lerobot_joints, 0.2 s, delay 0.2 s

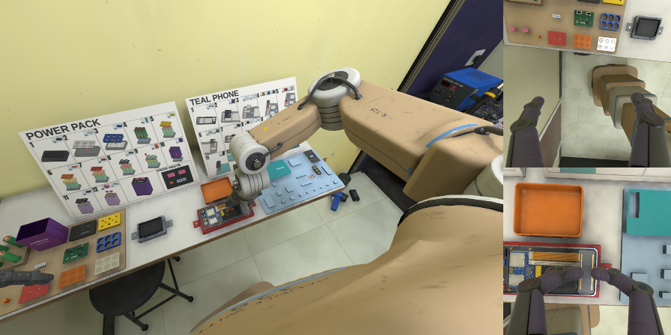R joints 81 21 -113 103 -65 -34 -91, 396 -188 32, 32 -4 -95, -14 -99 0, 9, tips 0 -13 130, 0 13 131. L joints 132 43 -129 124 -67 19 -105, 329 308 235, 0 0 -100, 0 -100 0, 126, tips 0 75 146, 0 -74 147. Torso joints 553. Base. Head -30 50. Camera 85 -38 619, 55 -33 -77, -51 -86 0
{"right_j1.pos": 81.1, "right_j2.pos": 20.8, "right_j3.pos": -113.2, "right_j4.pos": 102.9, "right_j5.pos": -65.3, "right_j6.pos": -33.7, "right_j7.pos": -91.0, "right_grip.pos": 7, "right_thumb_x.pos": 0.0, "right_thumb_y.pos": -13.3, "right_thumb_z.pos": 130.0, "right_index_x.pos": 0.0, "right_index_y.pos": 12.5, "right_index_z.pos": 130.6, "left_j1.pos": 131.6, "left_j2.pos": 43.5, "left_j3.pos": -128.6, "left_j4.pos": 124.4, "left_j5.pos": -67.2, "left_j6.pos": 19.0, "left_j7.pos": -105.1, "left_grip.pos": 100, "left_thumb_x.pos": 0.0, "left_thumb_y.pos": 74.6, "left_thumb_z.pos": 146.0, "left_index_x.pos": 0.0, "left_index_y.pos": -74.0, "left_index_z.pos": 146.6, "t1.pos": 553.4, "forward.pos": 0.0, "left.pos": 0.0, "turn_left.pos": 0.0, "pan.pos": -30.5, "tilt.pos": 49.8}

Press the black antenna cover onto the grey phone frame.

{"right_j1.pos": 83.5, "right_j2.pos": 29.6, "right_j3.pos": -113.5, "right_j4.pos": 106.9, "right_j5.pos": -63.0, "right_j6.pos": -32.7, "right_j7.pos": -97.1, "right_grip.pos": 6, "right_thumb_x.pos": 0.0, "right_thumb_y.pos": -12.0, "right_thumb_z.pos": 130.0, "right_index_x.pos": 0.0, "right_index_y.pos": 11.2, "right_index_z.pos": 130.5, "left_j1.pos": 131.6, "left_j2.pos": 43.5, "left_j3.pos": -128.6, "left_j4.pos": 124.5, "left_j5.pos": -67.2, "left_j6.pos": 19.0, "left_j7.pos": -105.1, "left_grip.pos": 100, "left_thumb_x.pos": 0.0, "left_thumb_y.pos": 74.6, "left_thumb_z.pos": 146.0, "left_index_x.pos": 0.0, "left_index_y.pos": -74.0, "left_index_z.pos": 146.6, "t1.pos": 553.4, "forward.pos": 0.0, "left.pos": -0.1, "turn_left.pos": 0.0, "pan.pos": -30.4, "tilt.pos": 49.7}
